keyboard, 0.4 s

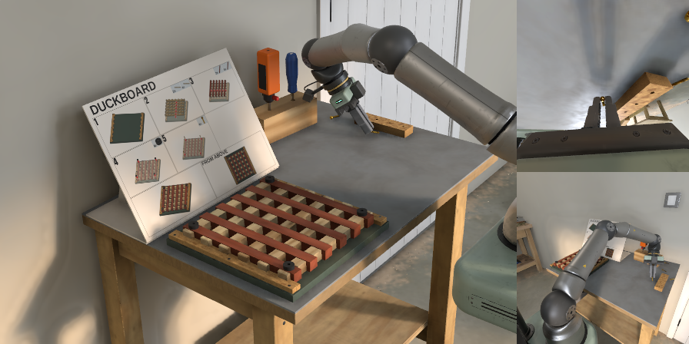R 241 874 1901, 55 82 -16, 28 0 96, 8. Base. Camera 897, -2 46 89, 100 4 0

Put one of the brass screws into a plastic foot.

> a44 r38 s55 i3 j8 x8
